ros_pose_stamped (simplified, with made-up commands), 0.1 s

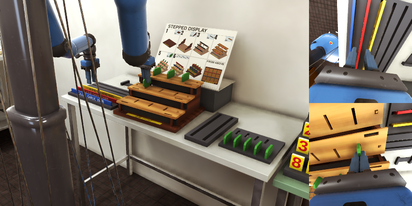R 568 12 157, 17 -2 -99, 9 100 0, 7. L 542 351 102, 0 0 -100, 98 -18 0, 27. Base. Camera -678 -716 636, 81 44 -39, 48 -88 0
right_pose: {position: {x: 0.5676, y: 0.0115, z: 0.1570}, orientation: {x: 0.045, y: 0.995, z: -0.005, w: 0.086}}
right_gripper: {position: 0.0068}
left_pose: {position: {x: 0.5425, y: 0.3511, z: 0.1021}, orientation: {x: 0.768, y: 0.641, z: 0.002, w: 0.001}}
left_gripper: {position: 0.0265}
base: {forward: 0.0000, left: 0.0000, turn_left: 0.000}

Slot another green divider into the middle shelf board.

right_pose: {position: {x: 0.5679, y: 0.0116, z: 0.1547}, orientation: {x: 0.045, y: 0.995, z: -0.005, w: 0.086}}
right_gripper: {position: 0.0000}
base: {forward: 0.0000, left: -0.0001, turn_left: 0.000}
